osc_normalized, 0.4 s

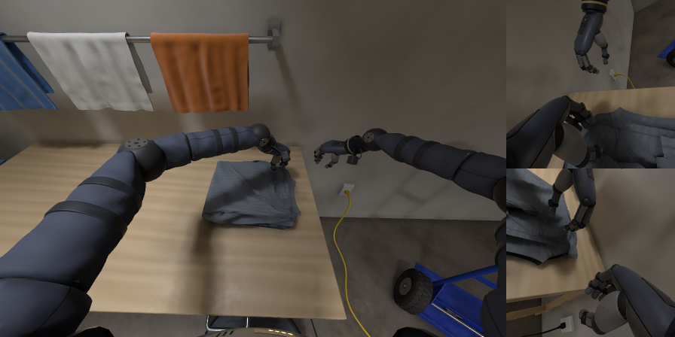R 656 -302 887, 14 -1 -99, 66 75 8, 26, tips 15 27 124, 21 68 125, 4 68 125, -13 68 122, -27 70 109. L 620 -106 900, 0 0 -100, -63 78 0, 34, tips 15 -22 124, 21 -71 125, 4 -72 125, -13 -72 121, -28 -73 109. Base. Head 0 46. Camera 131 0 1396, 70 0 -72, 0 -100 0

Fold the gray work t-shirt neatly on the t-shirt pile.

[0.000, 0.000, 0.000, 0.000, 0.000, 0.000, 0.46, 0.000, 0.000, 0.000, 0.000, 0.000, 0.000, 0.000, 0.000, 0.000, 0.000, 0.000, 0.000, 0.000, 0.000, 0.000, 0.069, -0.072, -0.075, 0.025, 0.025, -0.001, 0.29, 0.000, 0.000, 0.000, 0.000, 0.000, 0.000, 0.000, 0.000, 0.000, 0.000, 0.000, 0.000, 0.000, 0.000, 0.000, 0.000, 0.000, 0.000, 0.000, 0.000]
